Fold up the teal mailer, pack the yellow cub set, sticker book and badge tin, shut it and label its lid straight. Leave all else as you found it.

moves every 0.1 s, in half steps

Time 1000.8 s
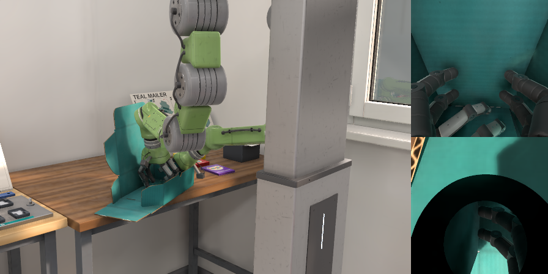C512 R465622668430562537457506410007t518482646i518505643m482504643r482481645e571561608 L463624647513596525409501541066t517543646i518461646m482460647r482539647e484563561

R498534486498496513500 Li500497501
R498536486495498515500 Lt502493501
R498538486491498520500 Lt502493501
R497540484492498522500 Lt502492501i500498502
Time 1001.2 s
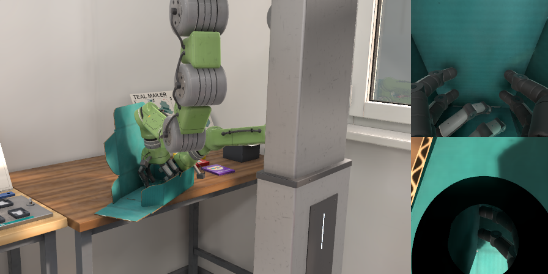C512 R465622668430560538459508409007t518482646i518506643m482504643r482480646e571561608 L463624647513596525409501541067t517543646i518460646m482460647r482539647e484563561

Lt503492501
Lt503491501
Lt503491501
Lt503490501
R498538488489500518500
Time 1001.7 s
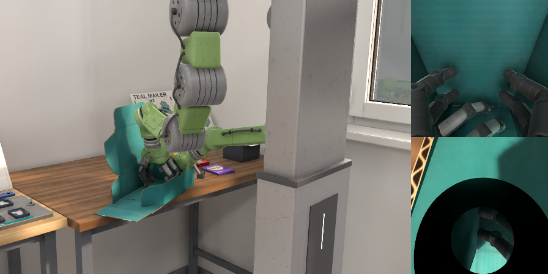C512 R465622668430561538459509409007t518482646i518506643m482503643r482480646e571561608 L463624647513596525409501542066t518542647i518459647m482460647r482539647e484563562

R498532488488500514500 Li500500501
R498526488488500512500 Lt503490500
R498518488487500508500
R498512490489498504500 Li500501501
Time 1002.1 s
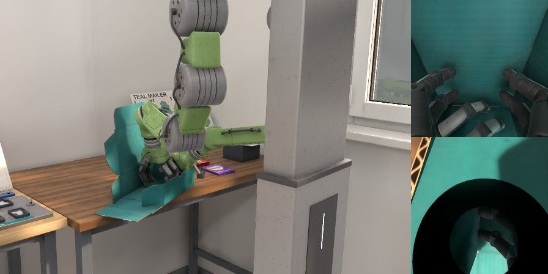C512 R465623668431562537458508410007t518482646i518506643m482504643r482481645e571561608 L463624647512596525409501542066t519540647i518458647m482460647r482539647e484563561

R498504490488494502500r500508498 Li500502501
R499498492494490499500i500499500 Lt502491500i500503501
R499492496493492495500
R500488498493494493500t501507497m500499500 Lt501491500i500504501
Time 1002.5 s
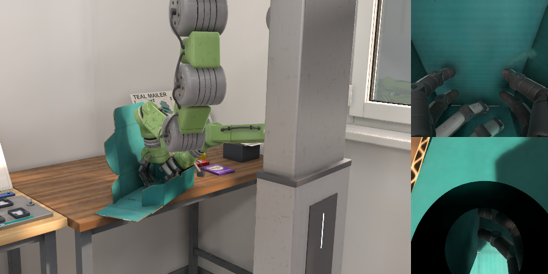C512 R465622668432566533459503409009t518480646i518505644m482504643r482480646e570561608 L462624648512596524409501542066t519540647i518458647m482460647r482539647e484563561

R498486502493492495500r500509497
R497488507493492495500 Li500505500
R497488509493494495500 Li500506500
R497490509493494497500t499506499i500495498m500495498r500508498
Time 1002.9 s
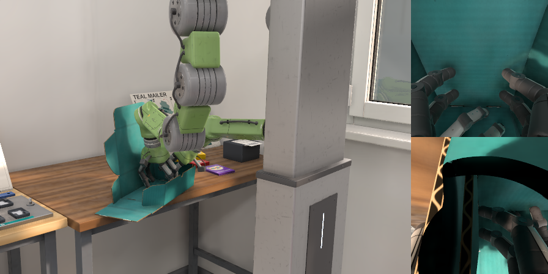C512 R465621668434570526463500407006t519483645i518506644m482505644r482483645e568560609 L462624648512596524409501542066t519540647i518458647m482460647r482539647e484563562

Rm500493497 Lt500491500i500507500
R497496505i500494497
Li500508500
L509540484
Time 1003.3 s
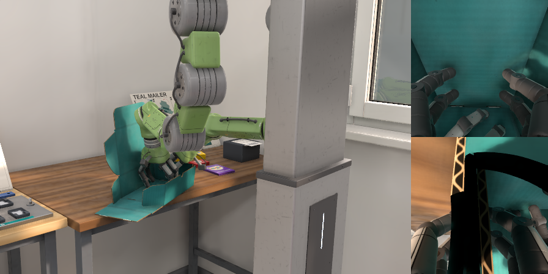C512 R466620669433571524465498407005t518484645i518506644m482505644r482484645e567560609 L463624647512596525409501541066t519540646i518458647m482460647r482539647e485563561

Rt500506498i500490496m500489495r500509497 Li500508500
R496502503502500502500t500508497i500487494m500486493r500512495
R498508502503500504500 Li500509500
R500512502503500506500
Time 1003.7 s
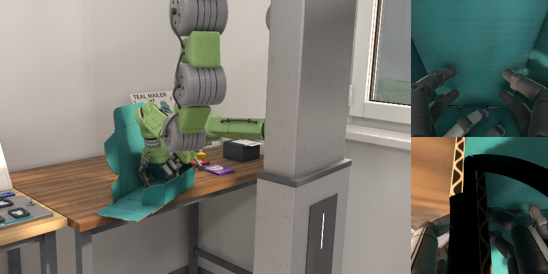C512 R465620669432569525465498406004t518485645i518505644m482505644r482485645e568560609 L463624647512596525409501541066t518541646i518459646m482460647r482539647e485563561

R500516502 Li500509500
R500520502501500504500m500486492 Lt501489500i500509500
R500524502501500504500
R500528502 Lt501488500i500509500
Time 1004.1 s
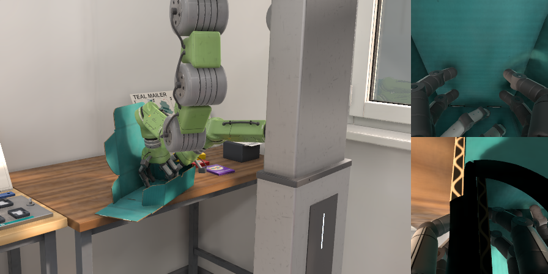C512 R465621669429566526465498406004t518485645i518505643m482505644r482485645e568561608 L463624647512596525409501541066t518542647i518460646m482460647r482539647e485563561

R500532502500500502500 Lt501487500
Rt500508497i500489495m500489495r500513495
Lt501486500
R500530502 Lt501485500
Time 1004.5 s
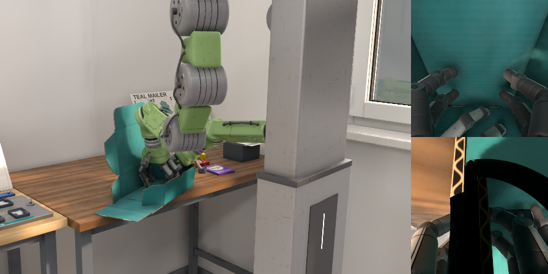C512 R465621669429566526464498407004t518486645i518506643m482505644r482485645e568561608 L463624647512596525409501541065t518542647i518461646m482460647r482539647e484563561

R500530502500500500500
hold
Lt501485499i500507500
Lt501484499
R500532502500500502500
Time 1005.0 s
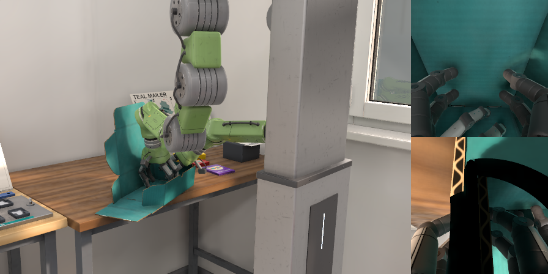C512 R465621669429566526464499407004t518486644i518506643m482506644r482486645e568561608 L463624647512596525409501541064t518541647i518461646m482460647r482539647e484563561

R500534502501498504500 Li500506501
R500536500501498504500 Lt502483499
R498538500501500504500
R498540500501500506500 Lt502483498
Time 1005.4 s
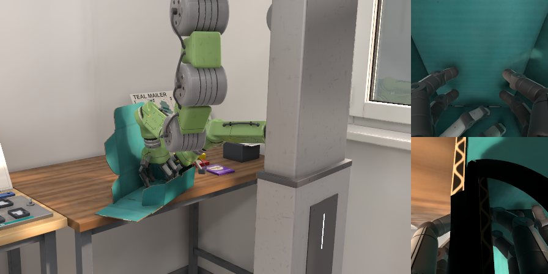C512 R465621669429565527464499407004t518486644i518506643m482506644r482486644e568561608 L463624647512596525409501541063t518541647i518462647m482460647r482539647e484563562

R498540500501498508500 Li500505500
hold
R498540500 Li500504500
Li500504500
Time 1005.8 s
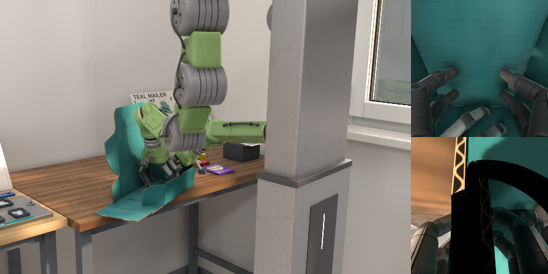C512 R465621669429565527463499407004t518487644i518507644m482507644r482487644e568561608 L463624647513596525409501541059t519537646i518462647m482460647r482539647e484563562

Lt501488499i500503500
hold
R498540498504498509500 Lt501489500
R498542498504498511500 Lt501490500
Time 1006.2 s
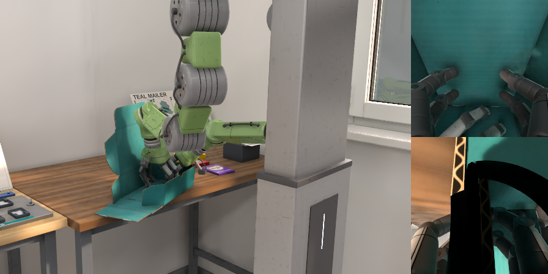C512 R465621669429564528463499407004t518487644i518507644m482507644r482487644e568561608 L463624647513596525409501541059t519536646i518462646m482460647r482539647e484563562

R498542498504496511500 Lt501491500i500502500
R497542496502498514500 Li500502501
R497544496497500519500 Lt501492501
Li500501501
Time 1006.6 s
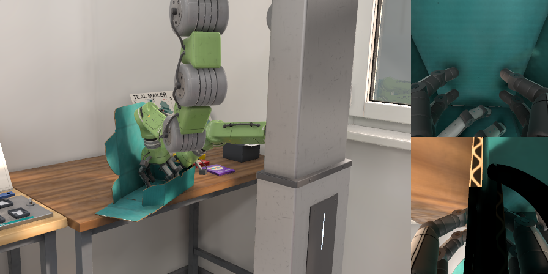C512 R465621670428563529467505406004t518489644i518509644m482507644r482486644e568561608 L463624647513596525409501541058t518537646i518462647m482460647r482539647e484563562

R497544496491504520500 Lt501493501
Lt501494500
Li500500501
Lt501495500
Rt500502499i500488495m500489495r500509496 Li500499500
R497546496t500501500i500490497m500492497r500507498 Lt501496501
R499546496493506519500t501500500i500491497m500493497r500506498 Li500498501
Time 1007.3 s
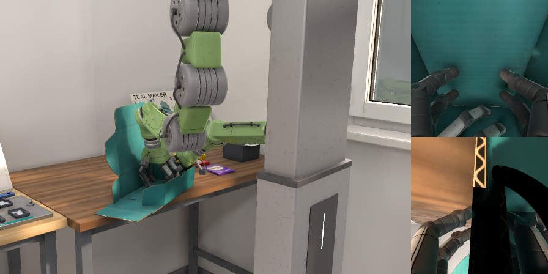C512 R465621669428563528467505406005t518488644i518509644m482507644r482486645e568561608 L463624647513596525409501541059t518537646i518462646m482460647r482539647e484563562

R499548496i500492498m500494498r500505498 Lt501497501i500498501
R499548496491508520500t500499500i500493498m500495498r500504498 Li500497501
R499550496 Lt501498501
R499550496492508522500i500493498r500504499 Li500496501
Rm500496498r500503499
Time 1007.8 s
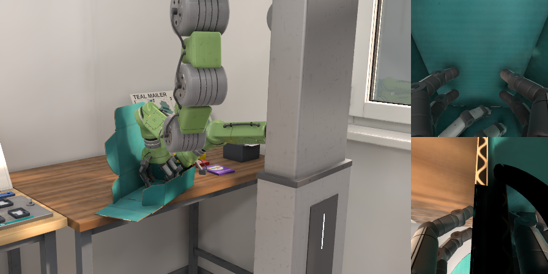C512 R465621670428563528468505405007t518487644i518510645m482507644r482485644e568561608 L463624647512596525409501541059t518537647i518463646m482460647r482539647e484563562

Ri500494498 Lt502499501i500495501
Rt500499500 Li500494501
Rm500496499 Lt502500501
R499550496491508518500t500501500i500492497m500494498r500505498
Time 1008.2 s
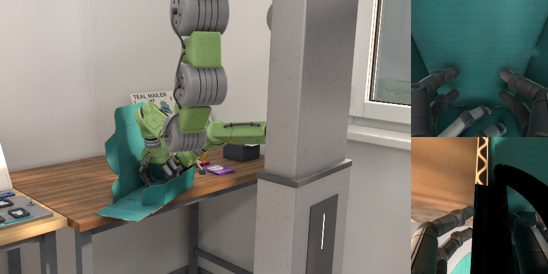C512 R465621669427563528468505405008t518486644i518510645m482507644r482485645e568561608 L463624647512596525409501541059t518537647i518463646m482460647r482539647e484563562

R497506509498500500500t500502500i500491497m500493498r500506498e502500498 L497504509498500500500t502501501i500493501e501508494
hold
Rm500493497 Lt501502500i500494500
Ri500494497 Lt499502499
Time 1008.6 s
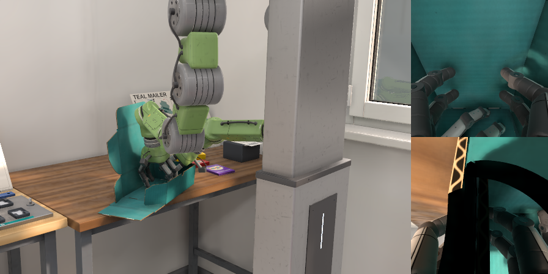C512 R465621672430566527467504406005t518486645i518508645m482506644r482484645e568560608 L462624648511596524409500541065t520538647i518457647m482460647r482539647e485564562

Rt500503499i500496499m500495498 Li500499500
Rr500507498 Li500501500
Lt499501500
Rt500501499i500498499m500498499r500503499 Li500502500
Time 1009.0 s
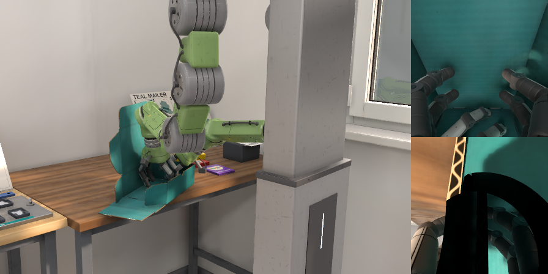C512 R465621671429565527467504406006t519486645i518508645m482506645r482484645e568560608 L463624648512596525409501541067t519540646i518456647m482460647r482539647e485564561

R501504494t500499500i500500499m500501500r500500499 Lt499501501i500503500
R501502494t500499500i500501500r500499500 L502506498i500504500
R501500496t500498500i500502500m500502500r500499500 L502504498
R507498495497500494500t500498500i500503500m500503500r500498500 L501474492i500504500
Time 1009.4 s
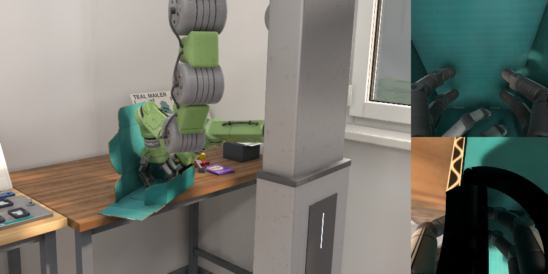C512 R465621671428564527468504405009t519484645i518509645m482507645r482482645e568560608 L462624648512596524409501541065t518540647i518458647m482460647r482539647e485564561

R511494494489500482500t500498500i500503500 L501432482500496500500i500504500
R513492496485502474500t500499500 L497404470504494499500t500499500i500501500
R516490497483502471500t500501500i500502500m500502500r500499500 L492404455506494497500
R515492495482502469500t500500501i500507501m500508501r500499501 L482428432513496496500
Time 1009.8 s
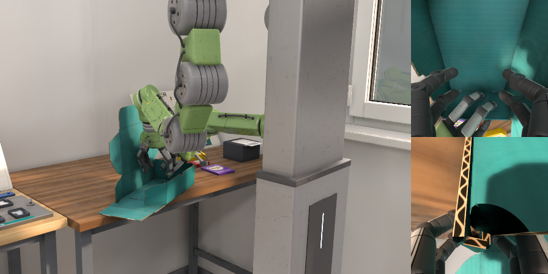C512 R467620670438576522467500405013t519482645i518511645m482509645r482480645e565558610 L462610644511596526408501538063t518540647i518461647m482460647r482539647e486562556

R511494496482502469500t500499501i500507501m500509501r500500501 L470458410521496494500
R509498496484500468500t500498501i500507501m500508501e477494518 L463482397525498491500e545498411
R509500496484500466500i500504501m500505501e455484534 L461490393527498491500e530496452
R509502496483500464500 L461494393529498491500
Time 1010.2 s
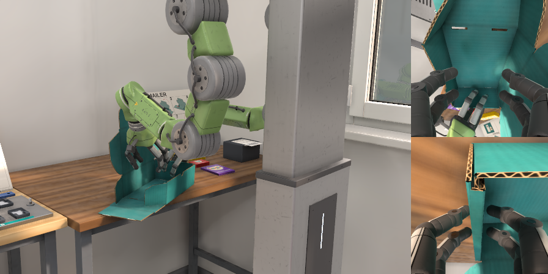C512 R470619669457589512466496406021t519481646i518518646m482518646r482480646e557556616 L455601626515590541407500536063t518540647i518461647m482460647r482539647e494563540

R510502498484500466500m500502501 L463496395529496493500
R510504498484500466500t500499500 L465496395529496493500
R510504498486500466500 L465496396529498493500
R506502497490500475500 L463496395529498491500
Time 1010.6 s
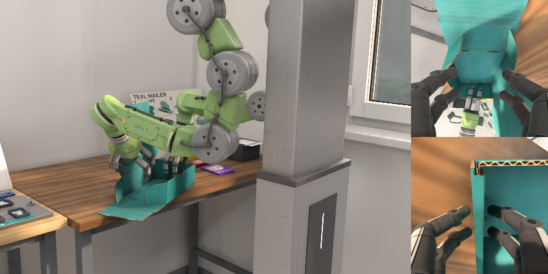C512 R473620669480598501465494407023t519480646i518519646m482520647r482480646e546551624 L447600604519578560406498533063t518540647i518461647m482460647r482539647e506562537

R504500497 L461496395527498491500
L472496424519498495500
L490498465
hold
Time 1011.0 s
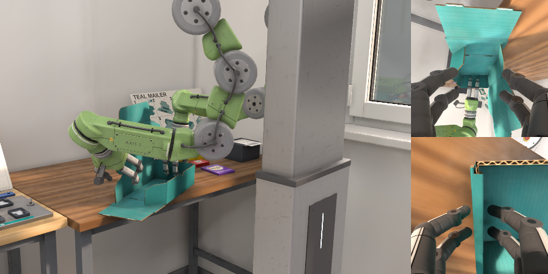C512 R473620668488599498464494407023t519480646i518519646m482520647r482480646e544551626 L441599587522565572405497531063t518540647i518461647m482460647r482539647e504562542

hold
L502500500
hold
Lt500501500i500499500r500501500
Lt500507501i500493501m500493501r500507501
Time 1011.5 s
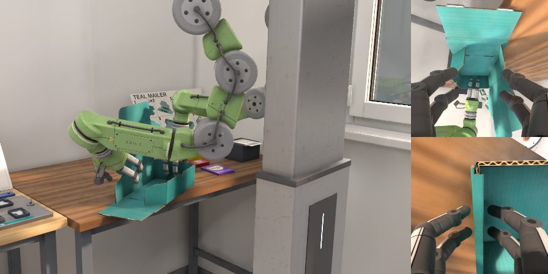C512 R473621668488599498464494407023t519480646i518519646m482520647r482480646e544551626 L441599587522566572405497532063t518540647i518461647m482460647r482540647e504562542

Lt500519502i500481502m500481502r500519502
Lt500528501i500471501m500471501r500529501
Lt500526499i500472499m500472499r500528499
hold
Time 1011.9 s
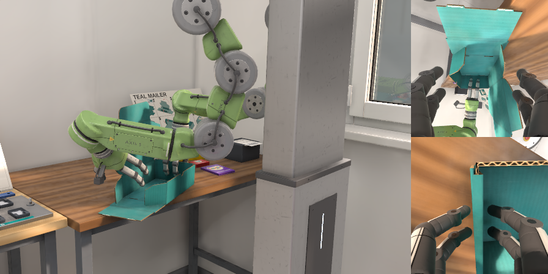C512 R474620668488599498464494407023t519480646i518519646m482520647r482480646e544551626 L441599587522566572405497532116t518567649i518434649m482434649r482566649e504562542

Lt500508498i500492498m500492498r500508498
hold
hold
R502498502t500503500i500497500m500496500r500503500 Lt500492500i500503500m500504500r500496500
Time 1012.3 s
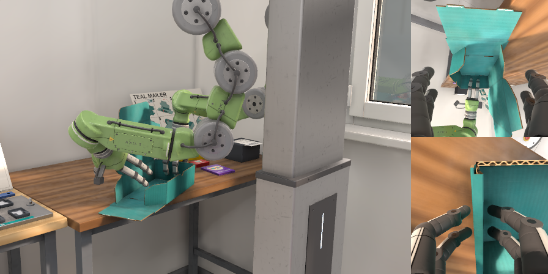C512 R473621668488599498464494407023t519480646i518519646m482520647r482480646e544551626 L441599587522566572405497532126t518574647i518427647m482426647r482574647e504562542

R503498504t500504500i500496500m500495500r500504500 Lt500487500i500509500m500509500r500491500
R501498504i500496500m500495500 Li500511500m500512500r500488500
R501498504500498500500t500504500i500496500m500495500r500504500 Lt500491499i500510499m500511499r500489499
Rt500504500i500496500m500495500r500504500 Lt500494499i500510499m500511499r500489499
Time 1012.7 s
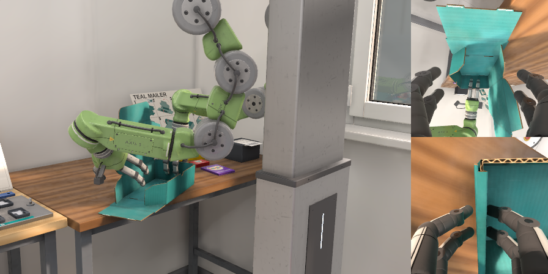C512 R473620669488599498464494407016t519484646i518516646m482515647r482484646e543550626 L441599587522566572405497532110t518562647i518436647m482437647r482563647e504562542

R502498500i500496500m500495500r500504500 Lt500495500i500511500m500511500r500489500
Rt500504500i500496500m500495499r500504500 Lt500496500i500512500m500512500r500488500
R504498497500502500500t500504500i500496500m500494499r500504500 L500500500t500495500i500512500m500513500r500487500
R510500490500508500500t500502500i500495500m500499499r500499500 L487500504502508500500t500493500i500512500m500512500r500488500
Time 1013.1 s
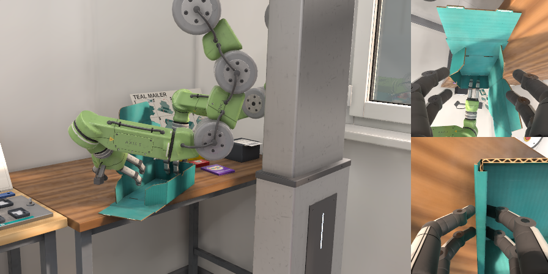C512 R474620669488599498465494407008t519488647i518512647m482511647r482487647e544550626 L441599587522566572405497532088t518555647i518451647m482452647r482548647e504562542

R518500478500516500500t500502499i500495498m500494498r500505498 L472502511504514497500t500492500i500512500m500512500r500488500
R522500474500520500500t500507496i500489494m500487494r500512494 L462504513505516495500t500491500i500512500m500510500r500490500
R523502471500520500500t500513494i500483491m500481491r500519491 L462504513505518495500t500491500i500505500m500505500r500495500
R523500471500518502500t500513494m500481491 L462504513505518495500t500491500i500505500m500504500r500496500
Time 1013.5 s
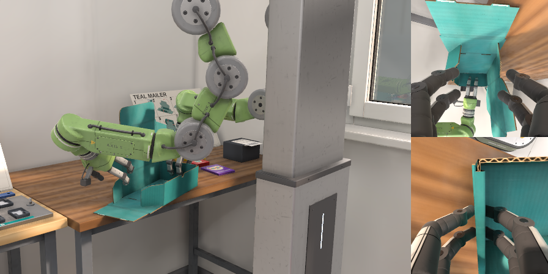C512 R478620665488599499453494412004t519489646i518509646m482509646r482489645e549551622 L434600589533563571410499543065t518544647i518464647m482464647r482536647e490562542

R523500471498518502500r500518492 L462504513505516495500t500491500
R521500472498520500500 L464504513505516495500t500498500i500506500m500505500r500494500
R521502472498520500500 L464504513504518497500t500494499i500512498m500512498r500488498
R521502470500520500500 L464504513504518497500t500497500i500501500m500501500r500499500
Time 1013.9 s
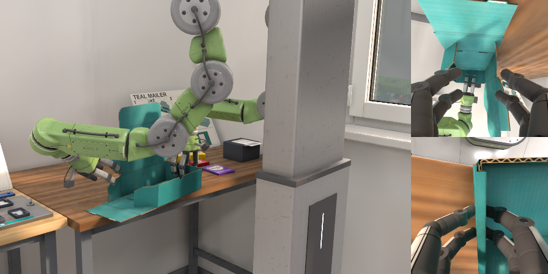C512 R482620659487599501441493419004t519489646i518509645m482509646r482489645e555551617 L426601592544559568416501554053t518537646i518469646m482469646r482531646e475560543

R523502469500520500500 L464502515504516497500t500493499i500505499m500505499r500495499
R523502468498520500500 L464502515503516495500t500499501i500494501m500494501r500506501
R521502470498518500500 L466502512503516495500
R513502481 L479502508
